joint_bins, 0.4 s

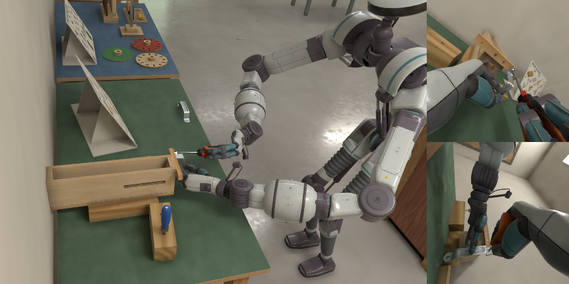R joints 75 29 -86 100 -65 -41 58, 780 118 958, 99 8 -12, -1 86 51, 38, tips 17 27 153, 30 84 155, 7 87 155. L joints 63 41 -55 79 135 -11 1, 871 121 897, 20 -95 -23, -98 -20 0, 2, tips 21 -51 152, 29 -72 154, 6 -74 154. Torso joints 485. Base. Camera 1193 1219 1888, -29 -75 -60, -96 26 13

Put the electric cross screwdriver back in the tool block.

127 128 129 128 124 126 129 50 128 128 128 128 128 128 128 129 128 128 128 128 128 128 128 128 0 128 128 128 128 128 128 128 128 128 128 128 128 128
